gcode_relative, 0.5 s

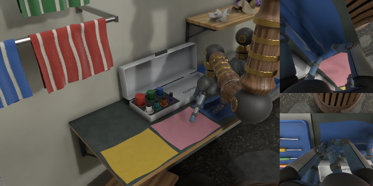R 388 -134 834, 0 0 -100, 71 70 0, 0, tips 0 -6 182, 13 0 171, 1 7 182, -11 2 173. L 401 56 804, 1 0 -100, -98 -19 -1, 49, tips 0 35 179, 146 0 157, 0 -34 179, -146 0 158. Base. Camera -261 929 1541, 70 -50 -52, -60 -80 -5

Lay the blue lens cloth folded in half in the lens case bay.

T2 G91 G1 X-2.8 Y-1.9 Z11.4 A0.0 B0.0 C-4.9 S49.8
